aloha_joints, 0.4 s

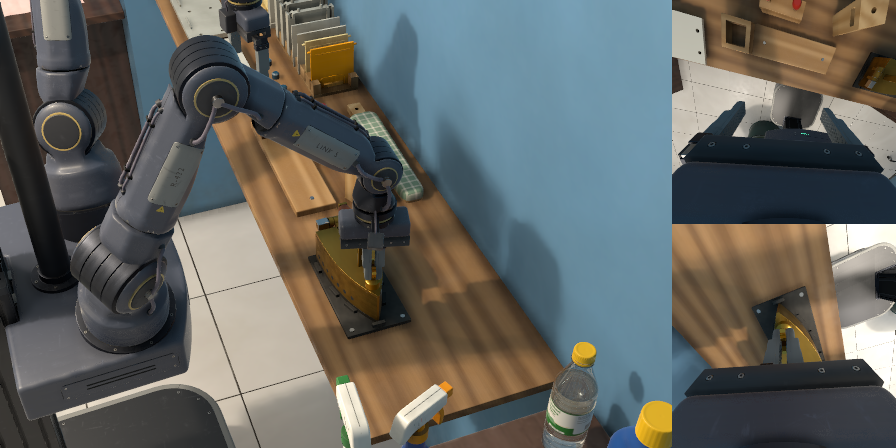R joints -27 33 -37 101 -2 50 105, 462 -235 929, 0 0 -100, -95 31 0, 6. L joints -21 9 -6 97 -19 80 25, 400 200 1103, 0 0 -100, 11 -99 0, 110. Torso joints 508. Base. Camera -12 -1250 2018, 28 70 -66, 93 -38 -1
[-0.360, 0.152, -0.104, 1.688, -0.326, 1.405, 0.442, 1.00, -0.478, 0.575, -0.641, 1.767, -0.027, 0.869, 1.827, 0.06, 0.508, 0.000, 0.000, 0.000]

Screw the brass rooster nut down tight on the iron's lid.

[-0.359, 0.152, -0.104, 1.688, -0.326, 1.405, 0.442, 1.00, -0.479, 0.578, -0.643, 1.762, -0.024, 0.872, 1.835, 0.28, 0.508, 0.000, 0.000, 0.000]
